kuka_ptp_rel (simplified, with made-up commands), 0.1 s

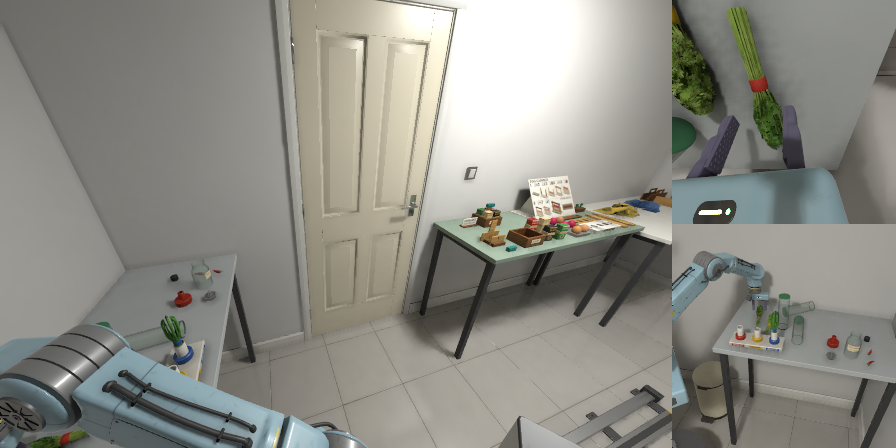R joints -23 56 7 64 -35 81 -51, 636 267 914, -8 -13 -99, -87 49 0, 54. Torso joints 521. Base. Camera -10 107 1541, 49 -76 -43, -84 -54 0

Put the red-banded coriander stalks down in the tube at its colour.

PTP_REL {A1 -0.17, A2 0.94, A3 0.00, A4 -0.56, A5 0.08, A6 -0.48, A7 0.36}
